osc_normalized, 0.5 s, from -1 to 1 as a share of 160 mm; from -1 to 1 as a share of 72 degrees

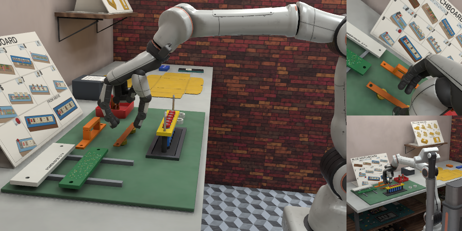R 660 18 63, -1 0 -100, 100 -3 -1, 41, tips 21 35 176, 34 98 178, 9 98 178, -14 57 94, -30 56 84. Base. Camera 439 895 368, 10 -95 -30, -99 -12 4

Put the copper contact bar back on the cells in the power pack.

[-0.005, 0.004, -0.055, 0.006, -0.003, 0.000, 0.47, -0.001, 0.026, 0.000, 0.000, -0.025, 0.000, 0.000, -0.031, 0.000, 0.000, 0.000, 0.000, 0.000, 0.000, 0.000, 0.000, 0.000, 0.000]
